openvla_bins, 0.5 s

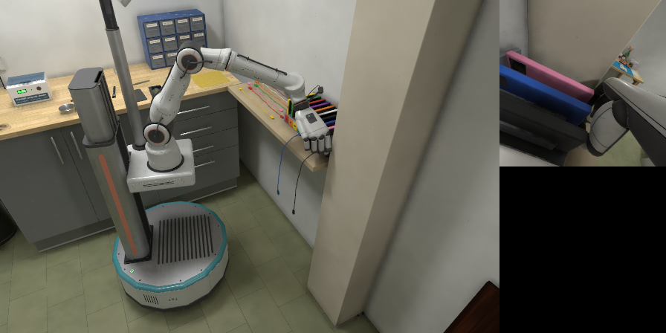R 291 -64 1387, 18 74 64, 38 55 -74, 10, tips 24 45 155, 25 89 156, 9 62 105, -14 58 94, -30 55 84. Base. Camera 1728, -1 -79 -61

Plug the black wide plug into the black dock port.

116 129 122 130 127 127 18 128 128 128 128 128 128 128 128 128 128 128 128 128 128 128 128 128 128
